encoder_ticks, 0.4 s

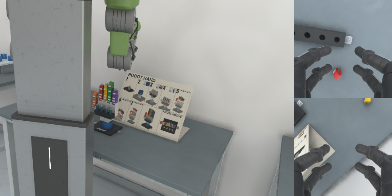R joints -2 11 69 31 129 152 98, 569 -127 1033, -6 19 -98, 90 43 2, 42, tips 19 -29 146, 18 29 147, -18 29 146, -18 -29 146. L joints 12 -8 59 47 42 -121 -75, 514 285 869, 1 0 -100, 26 96 0, 38, tips 18 27 146, 18 -27 146, -18 -28 147, -18 27 147. Torso joints 773. Base. Camera -992 -393 1442, 93 6 -35, 9 -99 9
2021,2177,2835,2403,3516,3776,3169,42,19,-29,146,18,29,147,-18,29,146,-18,-29,146,2180,1959,2716,2587,2523,673,1191,38,18,27,146,18,-27,146,-18,-28,147,-18,27,147,773,0,0,2048

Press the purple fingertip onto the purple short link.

2160,2178,2773,2434,3587,3680,3129,42,19,-28,146,18,29,147,-18,28,146,-18,-29,146,2180,1958,2715,2587,2522,674,1190,38,18,27,146,18,-27,146,-18,-27,147,-18,27,146,774,0,0,2048
